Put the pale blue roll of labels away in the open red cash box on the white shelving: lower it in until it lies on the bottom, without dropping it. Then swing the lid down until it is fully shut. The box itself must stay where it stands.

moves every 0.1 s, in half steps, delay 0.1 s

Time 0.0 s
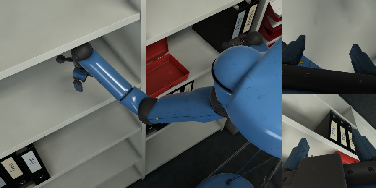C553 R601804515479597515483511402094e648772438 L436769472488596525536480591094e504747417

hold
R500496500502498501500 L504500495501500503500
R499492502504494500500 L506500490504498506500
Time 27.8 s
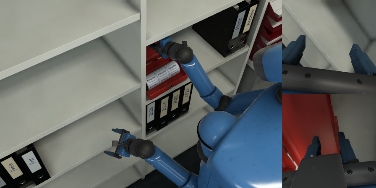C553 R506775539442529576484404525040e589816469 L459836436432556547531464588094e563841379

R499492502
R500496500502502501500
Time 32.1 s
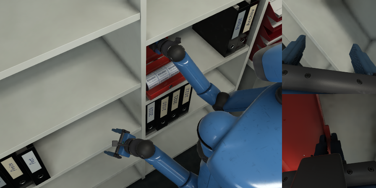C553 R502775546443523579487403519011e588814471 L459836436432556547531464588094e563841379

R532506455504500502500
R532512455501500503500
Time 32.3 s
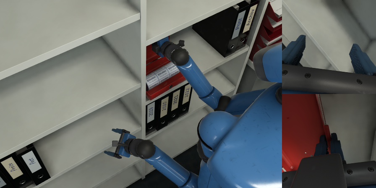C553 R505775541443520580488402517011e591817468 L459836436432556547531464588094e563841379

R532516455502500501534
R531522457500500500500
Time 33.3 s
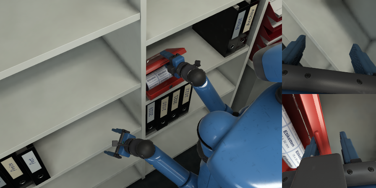C553 R522789517445534576480406528046e603830455 L459836436432556547531464588094e563841379

R520546472487500490500
R519546475492500494500
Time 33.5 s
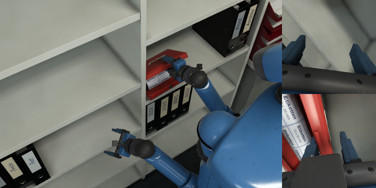C553 R524794514447540574477408533046e605831454 L459836436432556547531464588094e563841379

R515544478
R512540481498500499500
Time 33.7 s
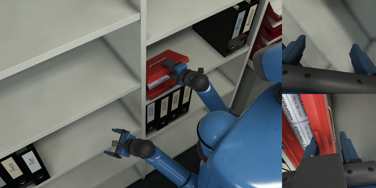C553 R526799512447542574476409534046e609833452 L459836436432556547531464588094e563841379

R511536485
R510530487
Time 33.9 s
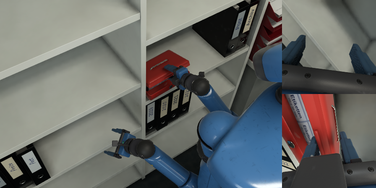C553 R527802510447542574476409534046e611834451 L459836436432556547531464588094e563841379

R510526487
R510522487
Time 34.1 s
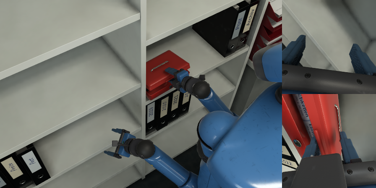C553 R528807509447542574476409535046e616836449 L459836436432556547531464588094e563841379

R510516487
R509514489
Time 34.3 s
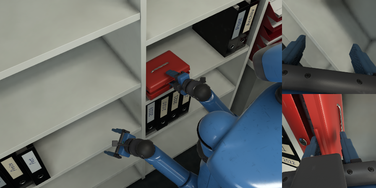C553 R529809507447542574476409535046e618837448 L459836436432556547531464588094e563841379

R508514490
R506514492
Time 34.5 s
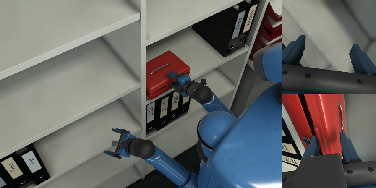C553 R530811506447542574476409535046e620838448 L459836436432556547531464588094e563841379

R506512492
R509510489
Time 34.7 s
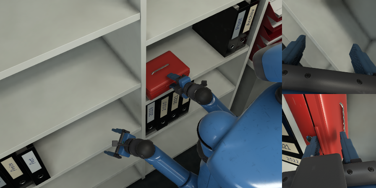C553 R530812506447542574476409535046e621838447 L459836436432556547531464588094e563841379

R515508480500500500525
R525494465
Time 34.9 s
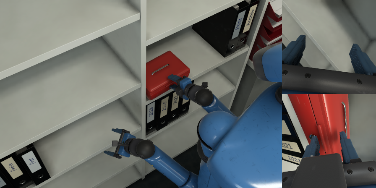C553 R531813504447542574476409535045e622838447 L459836436432556547531464588094e563841379

R536482450
R540474445
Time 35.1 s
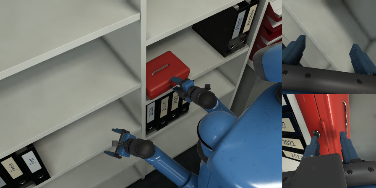C553 R536811498447542574476409534059e626839444 L459836436432556547531464588094e563841379

R538472449
R527478461
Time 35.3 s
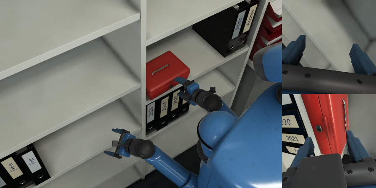C553 R540808492447542574476409534070e627840443 L459836436432556547531464588094e563841379

R516486476
R506494490
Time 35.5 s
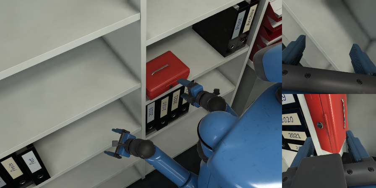C553 R542806489447542574476409534070e628840442 L459836436432556547531464588094e563841379

hold
hold
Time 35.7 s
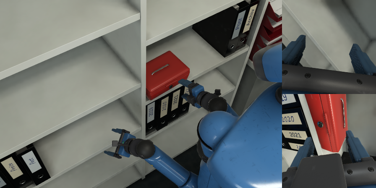C553 R542806489447542574476409535070e628840442 L459836436432556547531464588094e563841379

hold
hold
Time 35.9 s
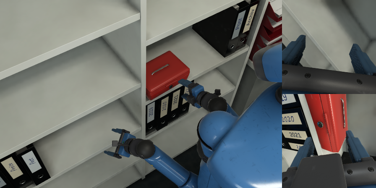C553 R542806489447542574476409535070e628840442 L459836436432556547531464588094e563841379

hold
hold
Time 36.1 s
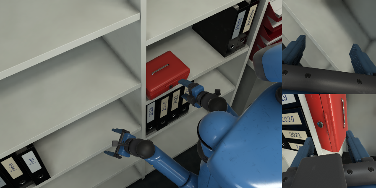C553 R542806489447542574476409535070e628840442 L459836436432556547531464588094e563841379

hold
hold
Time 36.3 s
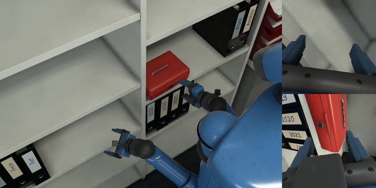C553 R542806489447542574476409535070e628840442 L459836436432556547531464588094e563841379

done
